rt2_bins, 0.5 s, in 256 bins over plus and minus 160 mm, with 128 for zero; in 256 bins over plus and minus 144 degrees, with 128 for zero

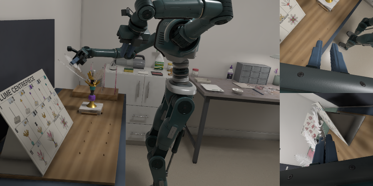R 621 102 267, 19 96 -18, 58 -26 -77, 1. L 324 490 408, 24 -51 -83, -90 -44 1, 18. Base. Camera 318 1445 548, -7 -95 -30, -99 4 11

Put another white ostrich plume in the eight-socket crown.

0 124 129 125 128 128 128 254 128 128 128 128 128 128 213 128 128 128
